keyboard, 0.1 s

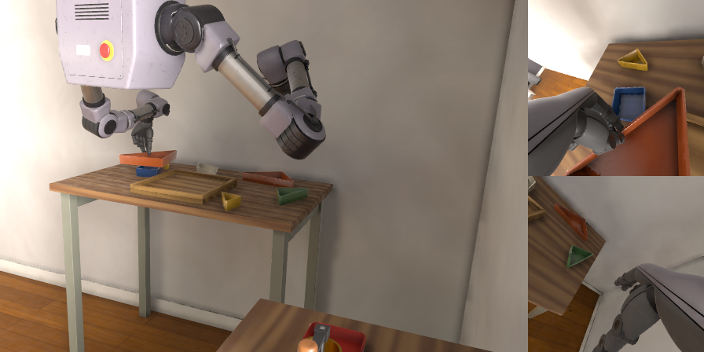R 97 186 1393, 18 97 -16, 52 5 85, 96, tips 15 -12 123, 26 105 124, 5 106 125, -16 106 122, -40 102 103. L -467 374 1908, 19 95 -26, 55 -32 -77, 0, tips 15 -39 124, 21 -53 125, 5 -53 125, -12 -42 56, -28 -39 51. Base. Camera 489, 1 23 97, 100 -5 0

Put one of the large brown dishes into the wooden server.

L> d15 s7 q7
